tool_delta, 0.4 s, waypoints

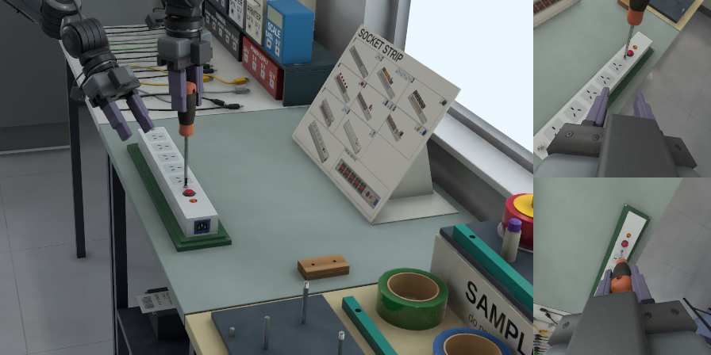R -115 558 1422, 4 100 -5, -58 -1 -81, 32. L -220 654 1510, 54 71 -46, -65 0 -76, 46. Base. Camera 786, 2 44 90, 100 -5 0

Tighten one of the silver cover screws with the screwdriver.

R499499502504501416468 L500500500 B500500500
